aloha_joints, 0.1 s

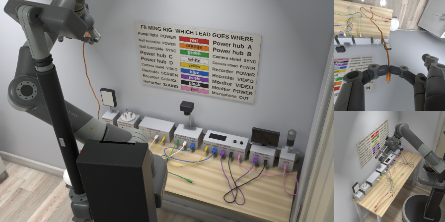R joints -103 55 -132 95 -77 -119 129, 465 274 709, 45 19 -87, 12 95 27, 0, tips 0 -13 158, 30 94 177, 0 8 161, -30 95 177. Torso joints 864. Base. Camera -809 -318 1312, 79 17 -59, 16 -99 -6
[-1.799, 0.956, -2.297, 1.662, -1.338, -2.071, 2.243, 0.00, 0.000, -0.013, 0.158, 0.030, 0.094, 0.177, 0.000, 0.008, 0.161, -0.030, 0.095, 0.177, 0.864, 0.000, 0.000, 0.000]

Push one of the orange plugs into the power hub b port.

[-1.741, 0.941, -2.256, 1.626, -1.329, -2.043, 2.222, 0.00, 0.000, -0.008, 0.155, 0.030, 0.094, 0.176, 0.000, 0.000, 0.156, -0.030, 0.095, 0.177, 0.864, 0.000, 0.000, 0.000]
